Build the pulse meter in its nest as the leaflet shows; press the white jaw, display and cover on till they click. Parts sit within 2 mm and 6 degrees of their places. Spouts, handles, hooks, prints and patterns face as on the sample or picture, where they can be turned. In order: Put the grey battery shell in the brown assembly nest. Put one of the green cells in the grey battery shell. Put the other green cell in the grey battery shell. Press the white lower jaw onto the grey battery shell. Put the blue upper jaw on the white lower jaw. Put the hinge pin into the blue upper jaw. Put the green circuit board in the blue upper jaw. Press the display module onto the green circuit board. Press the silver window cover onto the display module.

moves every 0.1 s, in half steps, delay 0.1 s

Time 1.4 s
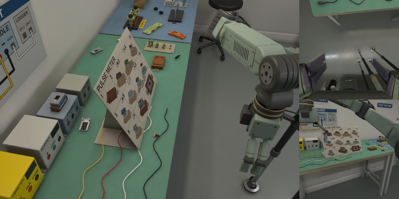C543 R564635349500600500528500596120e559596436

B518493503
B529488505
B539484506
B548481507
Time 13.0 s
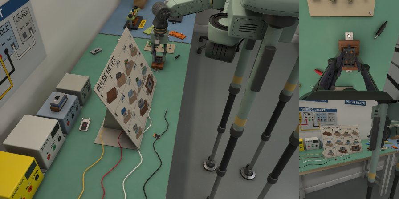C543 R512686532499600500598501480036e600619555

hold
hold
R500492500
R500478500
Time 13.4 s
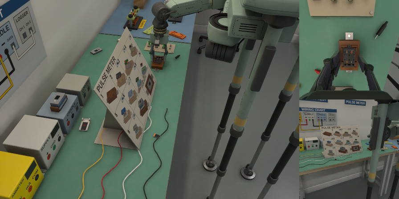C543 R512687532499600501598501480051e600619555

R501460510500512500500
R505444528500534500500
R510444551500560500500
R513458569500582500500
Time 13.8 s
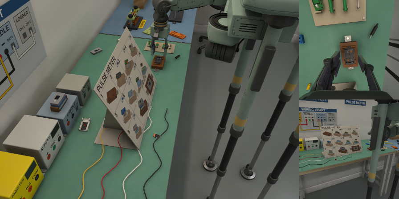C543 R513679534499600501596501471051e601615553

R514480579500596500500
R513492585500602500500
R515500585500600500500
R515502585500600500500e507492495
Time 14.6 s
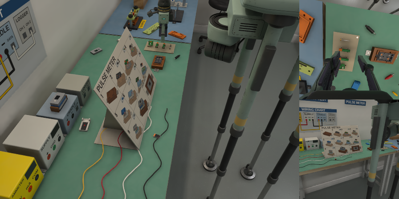C543 R519677569501600499489499401051e607609550

R501526510
R500514502
hold
hold
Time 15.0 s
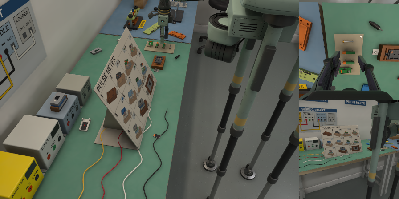C543 R519681571501600500481500402051e606611550

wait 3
R500510500
R500520502
R498526502500502502500
R498526502
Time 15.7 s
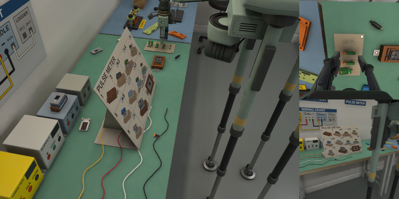C543 R519683572501600500482500402051e606612551

R500524500
R500518500
hold
hold
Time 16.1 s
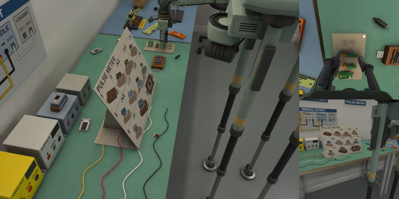C543 R519688572500600500481500402051e606614551

hold
hold
R500500500500500500487
hold
hold
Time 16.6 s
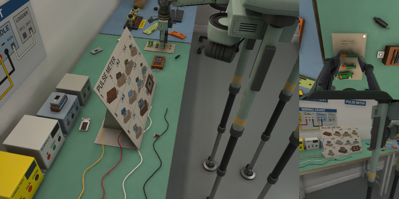C543 R519688572500600500481500402050e606614551

hold
hold
hold
R500498500500500500491
R500486500
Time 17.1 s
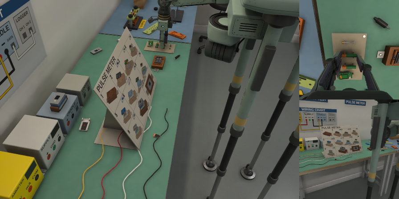C543 R519688572500600500481500402043e606614551

R500470496
R498446480
R495432458
R489440427
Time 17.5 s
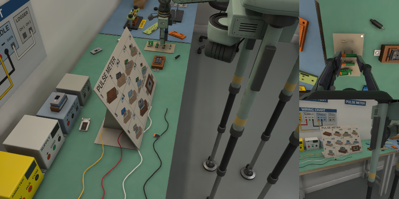C543 R519682570499600500481500402043e607611550

R483464399
R479484382
R481500383
R482516389496500500500
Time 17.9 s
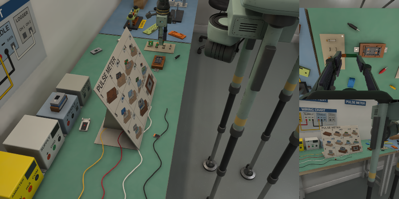C543 R516673552500600501481501402043e606604548

R487528411
R491534443
R495532474
R499522494
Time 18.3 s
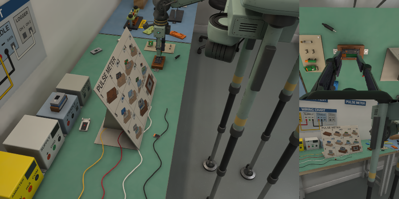C543 R513678533500600500481500402043e601603550

R500508500
hold
hold
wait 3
R498510502
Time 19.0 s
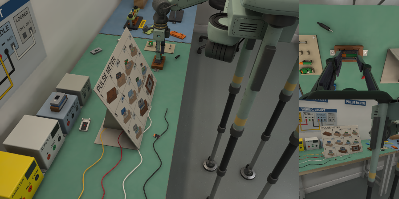C543 R513681532499600500481500402043e600604551

R498518502502502500500
R498520500
R500514500
R500508500
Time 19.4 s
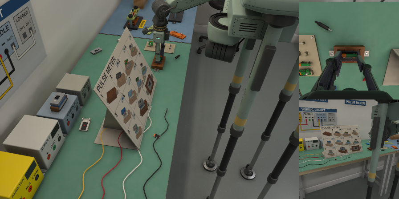C543 R512684532500600500480500402043e599605551

hold
R500502500
hold
R500502500500500500510
R500500500500500500507
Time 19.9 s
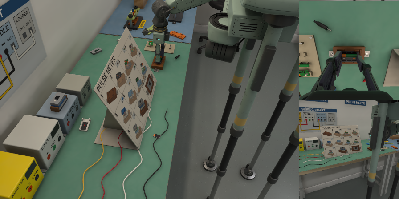C543 R512685532500600500480500402043e599605552

hold
hold
hold
R500494500
R500488500
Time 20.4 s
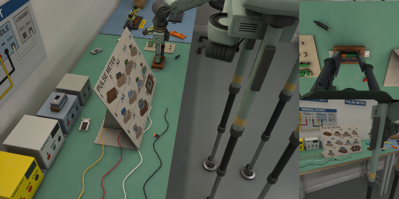C543 R512685532500600500480500402050e599605552

R500490500
R500496500
hold
hold
R500500500500500500472
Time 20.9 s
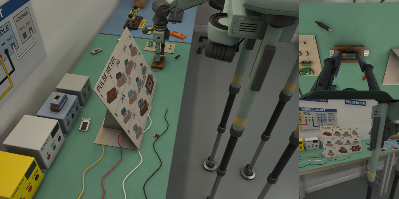C543 R512683532500600501480500402050e599604551

hold
hold
hold
hold
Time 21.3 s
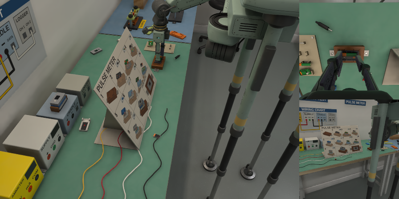C543 R512683532500600501480500402034e599604551

hold
hold
hold
R500506500
R500514500
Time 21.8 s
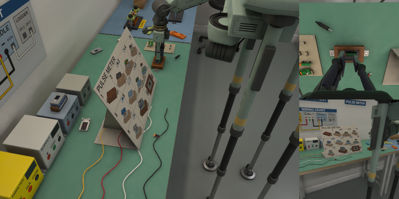C543 R512683532500600501480500402022e599604551

R500520500
R500524500
R500524500
hold
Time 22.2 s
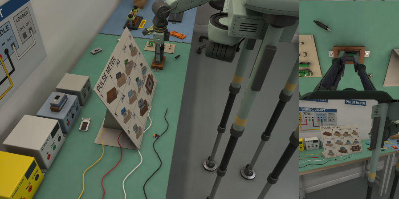C543 R512685532499600500480500402022e599605552

hold
R500508500500500500529
R500494500
R500480502500500500500
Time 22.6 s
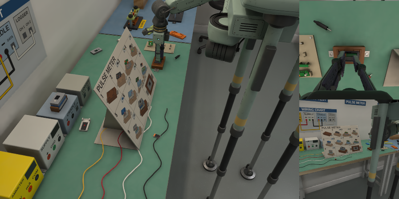C543 R512685532500600500480500402024e599605552

R501466506
R501452526
R501446554
R501460585
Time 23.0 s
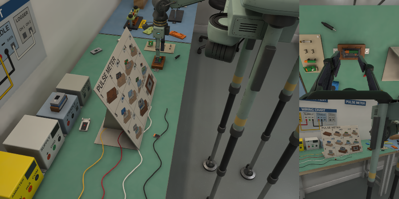C543 R512677536500600500480500402051e600603550

R500478609
R501496619500498498500
R501504619
R501522605500498500500
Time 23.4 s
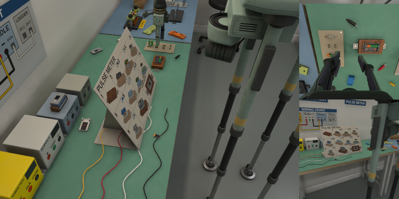C543 R512673558500600499481499402051e602604550

R500534583
R500540550
R499536522
R498520502
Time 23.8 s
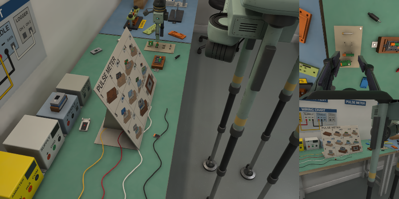C543 R513679573500600499481499402051e600609552

hold
hold
R500500500
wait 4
R500510502
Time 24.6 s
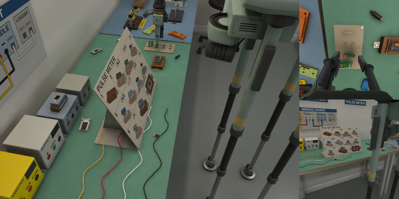C543 R512681573500600500481500402051e600610553

R500522502
R500530502500502500500
R500530502502502500500
R500524500
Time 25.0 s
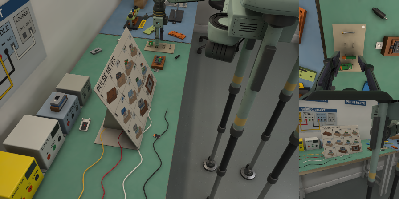C543 R512685573500600499481499402051e600612553

R500516500
R500508500
hold
hold
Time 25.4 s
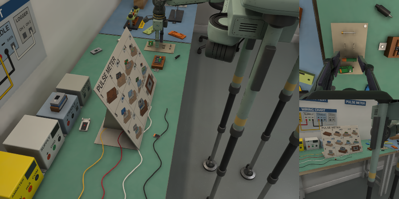C543 R512688573500600500480500402051e600614554

R500500500500500500487
hold
hold
hold
hold
